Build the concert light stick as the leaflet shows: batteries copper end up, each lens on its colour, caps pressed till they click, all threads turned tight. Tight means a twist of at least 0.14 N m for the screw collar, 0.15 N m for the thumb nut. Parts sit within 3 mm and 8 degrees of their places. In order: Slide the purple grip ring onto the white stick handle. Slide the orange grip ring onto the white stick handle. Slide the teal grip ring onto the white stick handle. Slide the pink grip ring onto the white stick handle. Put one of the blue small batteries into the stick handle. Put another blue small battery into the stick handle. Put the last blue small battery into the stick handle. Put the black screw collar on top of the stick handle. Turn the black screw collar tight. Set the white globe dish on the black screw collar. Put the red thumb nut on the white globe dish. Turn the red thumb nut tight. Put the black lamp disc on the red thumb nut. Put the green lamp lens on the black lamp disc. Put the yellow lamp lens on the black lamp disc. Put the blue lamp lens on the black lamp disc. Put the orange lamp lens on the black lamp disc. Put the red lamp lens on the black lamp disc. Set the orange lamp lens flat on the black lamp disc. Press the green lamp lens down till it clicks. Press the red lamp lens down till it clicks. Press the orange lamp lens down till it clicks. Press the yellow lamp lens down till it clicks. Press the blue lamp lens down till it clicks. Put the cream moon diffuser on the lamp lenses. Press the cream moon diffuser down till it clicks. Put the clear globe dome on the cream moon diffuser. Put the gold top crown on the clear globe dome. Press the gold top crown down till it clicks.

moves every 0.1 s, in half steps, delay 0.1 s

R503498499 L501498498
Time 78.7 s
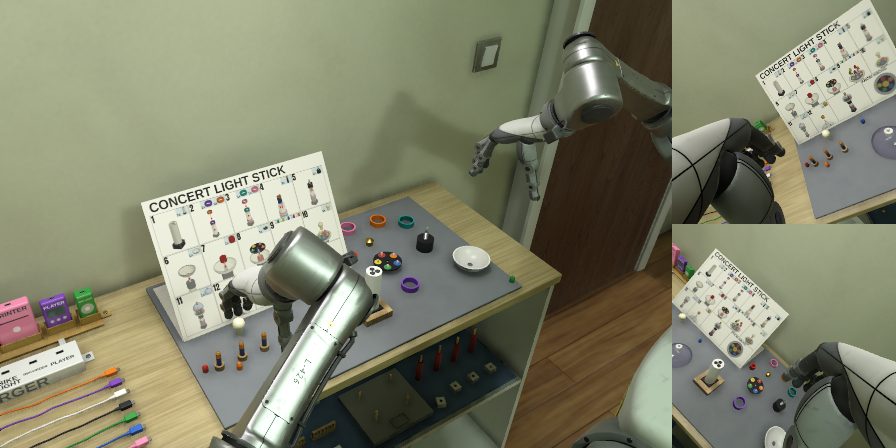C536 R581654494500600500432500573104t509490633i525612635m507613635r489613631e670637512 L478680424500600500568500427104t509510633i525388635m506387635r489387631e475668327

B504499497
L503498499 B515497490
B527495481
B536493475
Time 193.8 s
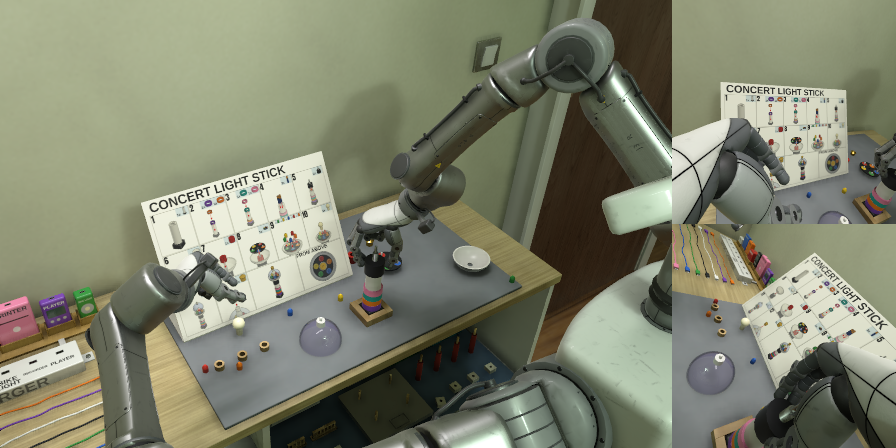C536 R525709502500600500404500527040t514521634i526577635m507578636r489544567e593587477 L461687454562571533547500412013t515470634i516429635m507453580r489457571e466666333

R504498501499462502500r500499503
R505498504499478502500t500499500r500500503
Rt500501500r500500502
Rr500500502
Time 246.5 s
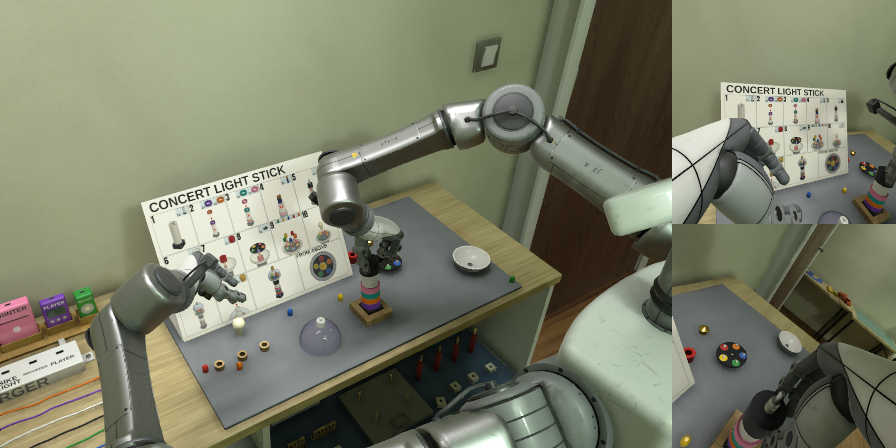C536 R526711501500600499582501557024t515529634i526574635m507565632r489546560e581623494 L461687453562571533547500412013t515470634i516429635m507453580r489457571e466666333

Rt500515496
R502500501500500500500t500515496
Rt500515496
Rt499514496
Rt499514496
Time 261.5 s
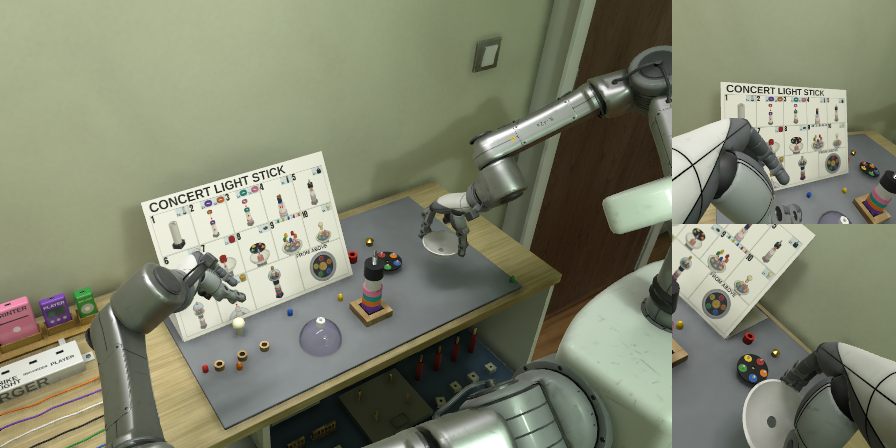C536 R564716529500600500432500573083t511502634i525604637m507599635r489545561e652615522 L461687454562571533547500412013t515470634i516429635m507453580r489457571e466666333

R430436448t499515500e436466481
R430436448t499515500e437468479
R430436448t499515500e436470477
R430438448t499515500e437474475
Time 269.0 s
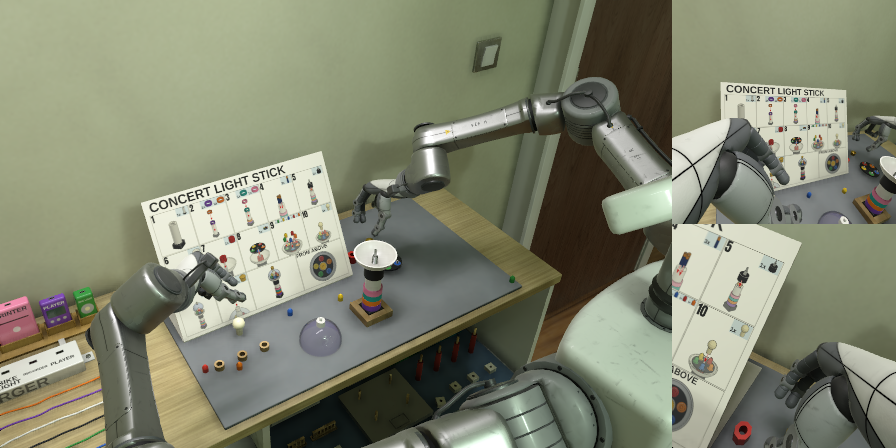C536 R524723550475596490445495584040t514522634i526579636m507578636r489544571e628635526 L461687454562571533547500412013t515470634i516429635m507453580r489457571e466666333

R503550497498502506500t500502500i500498500m500499500r500500501
R503524497t500503500i500498500m500498500r500499500
Rt500498500i500501500m500502500r500500501
hold
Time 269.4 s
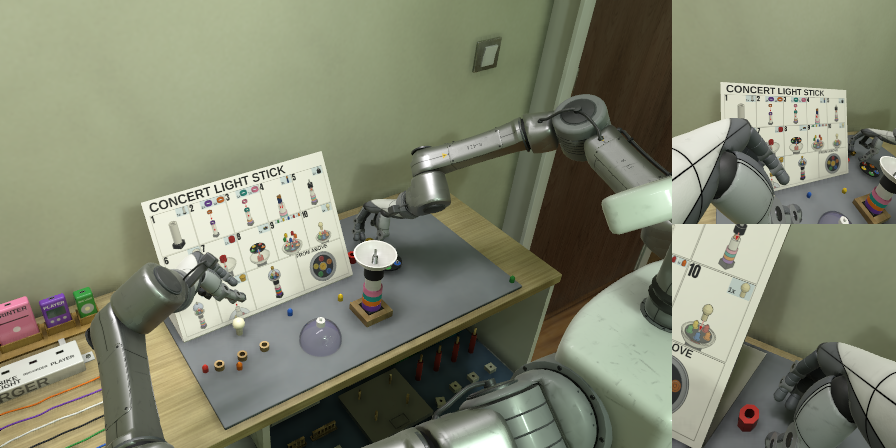C536 R524735551471595489447494585033t515526634i526576635m507575635r489543571e626643527 L461687454562571533547500412013t515470634i516429635m507453580r489457571e466666333

hold
R487500490
R473504483e462508491
R468512478
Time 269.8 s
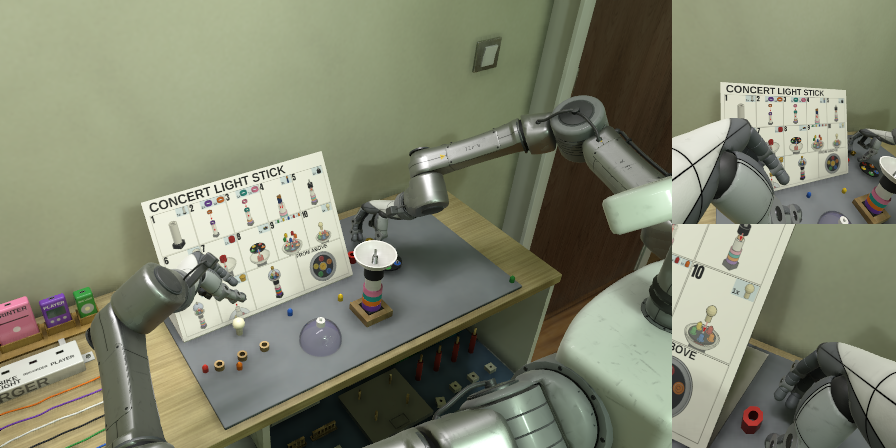C536 R522735550471595489447494585035t514525634i526577635m507577635r489543572e625643527 L461687454562571533547500412013t515470634i516429635m507453580r489457571e466666333

R470518479
R484524487
R498524495
R504514500
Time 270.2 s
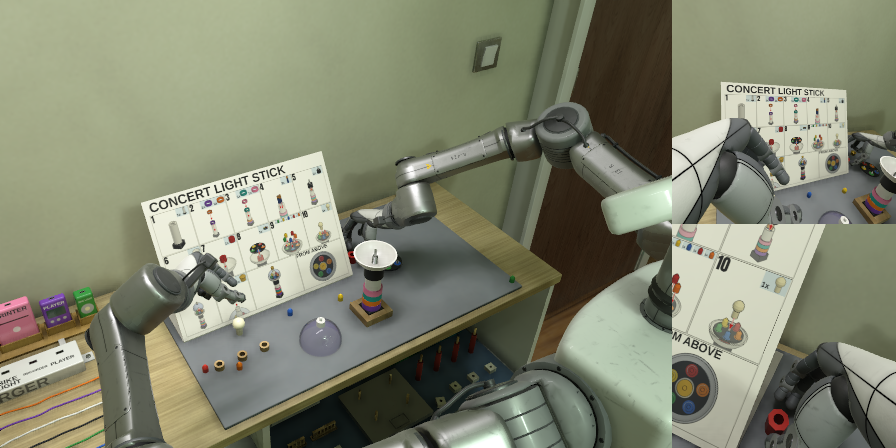C536 R516740546471595489447494585036t514525634i526577635m507577635r489543572e618646525 L461687454562571533547500412013t515470634i516429635m507453580r489457571e466666333

hold
R503498499
hold
Rt500501500i500499500m500499500
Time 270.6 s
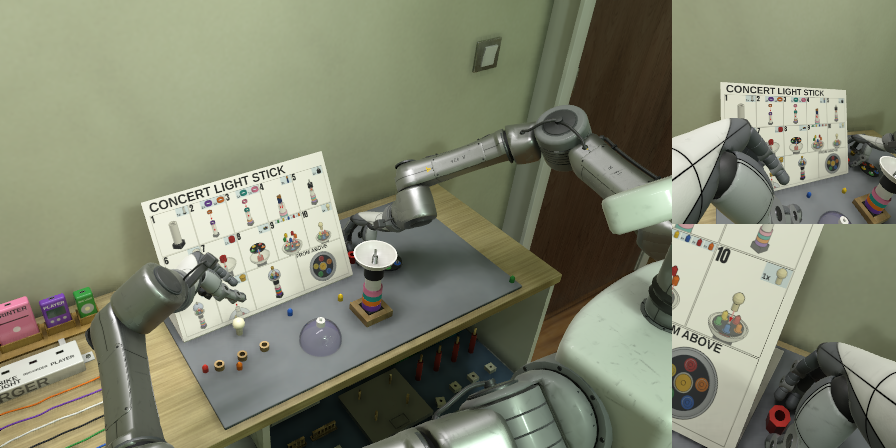C536 R516741547471595489447494585036t514525634i526577635m507577635r489543572e618647525 L461687454562571533547500412013t515470634i516429635m507453580r489457571e466666333

Rt501504500i500496500m500496500
Rm500496500
Rt501504500i500496500m500496500
Rt500503500i500496500m500496500
Ri500496500m500496500
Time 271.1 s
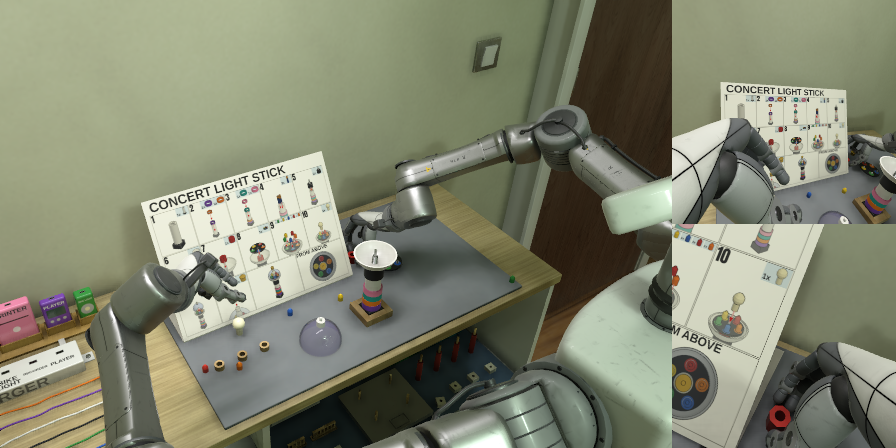C536 R516741547471595489447494585027t515529634i526573635m507572635r489543572e618647525 L461687454562571533547500412013t515470634i516429635m507453580r489457571e466666333

Rt500503500i500496500m500495500
Rt500503500i500496500m500495500
Rt500500501i500495500m500495500
Rt500502500i500499500m500499500
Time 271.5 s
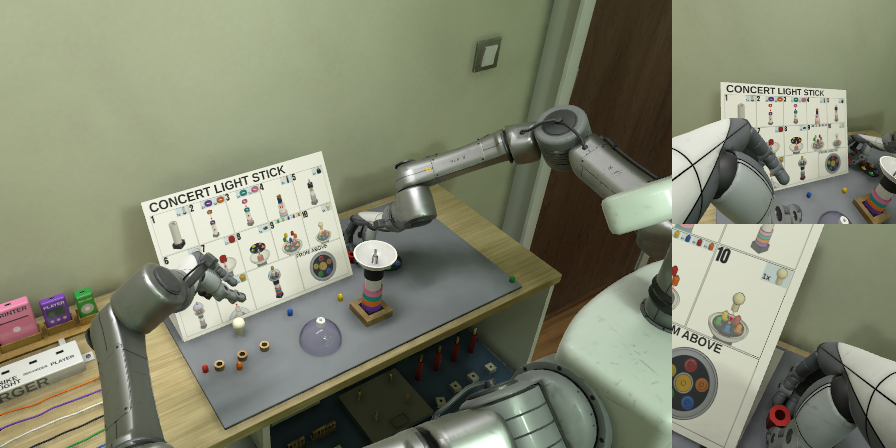C536 R516741547471595489447494585020t515531634i526568635m507567635r489543572e618647525 L461687454562571533547500412013t515470634i516429635m507453580r489457571e466666333

Rt501510497i499498499m500498498r500500498
Rt502517495i499495498m500495497r500500497
R503496499t502517495i499493498m500493497r500500497
R501476503t501516495i499491497m499492497r500500497
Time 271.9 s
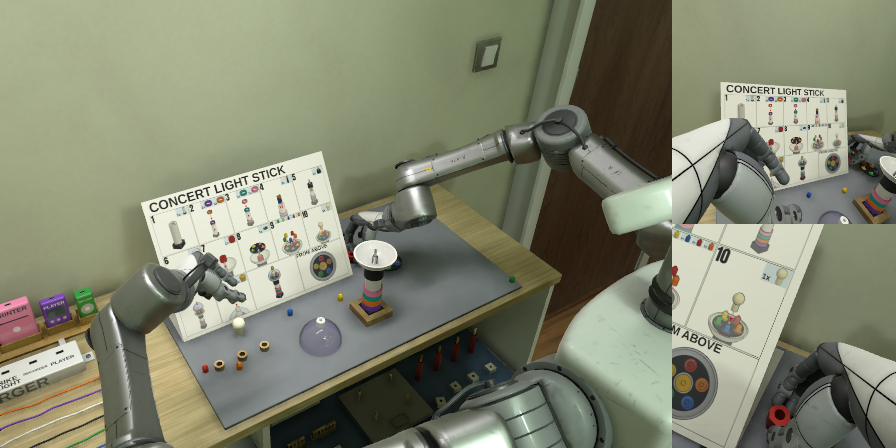C536 R516741547471595489447494585018t516533634i526568635m507567635r489543570e618647525 L461687454562571533547500412013t515470634i516429635m507453580r489457571e466666333

R501452509500498500500t501515496r500500497
R499430523500492500500t501515495i498491497r500500497
R497416533499488502500t501516495r500500497
R499406525499484502500t501516495r500501497
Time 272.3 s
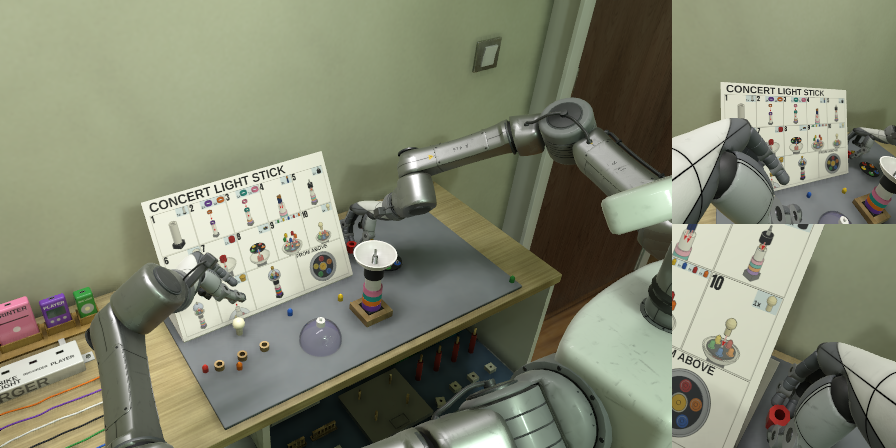C536 R516732549471595488445494583017t516533634i526567635m506566635r489544566e620643525 L461687454562571533547500412013t515470634i516429635m507453580r489457571e466666333

R501406507500482500500t501516495r500501497
R507416471500484500500t501516495r500501497
R515430435499484502500t501516495
R518442417499484502500t501516495r500501498
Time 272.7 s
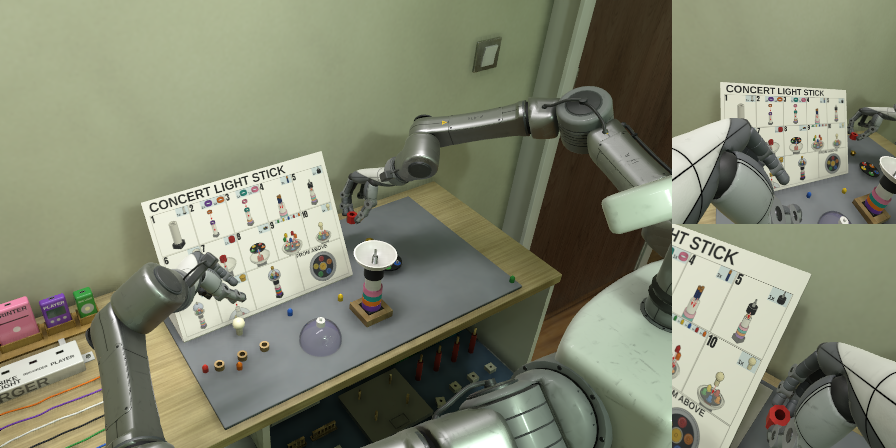C536 R516713550473595485436494576017t516533634i525567635m506566635r489545562e627637526 L461687454562571533547500412013t515470634i516429635m507453580r489457571e466666333

R520450411500486500500t501516495r500502499e518454492
R521454409500486500500t500516495e515452489
R521456409498486499500t500516495e515456489
R521456409498486499500t500516495e514464491
